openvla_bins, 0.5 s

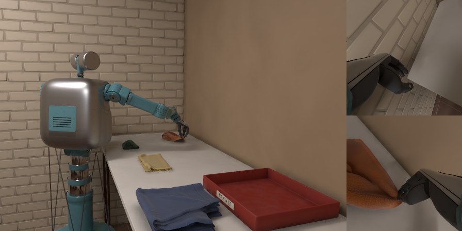R 73 156 2227, 0 99 14, 89 -6 44, 1, tips 15 36 125, 21 51 126, 3 53 125. L -582 42 2294, -1 99 14, -24 14 -96, 30, tips 15 -24 124, 21 -69 126, 4 -70 126. Base. Camera 520, 1 -99 -14

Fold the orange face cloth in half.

130 128 70 127 136 129 0 128 128 128 128 128 128 128 128 128 128 128 128 128 128 128 81 128 128 128 128 128 128 128 128 128 128 128 128
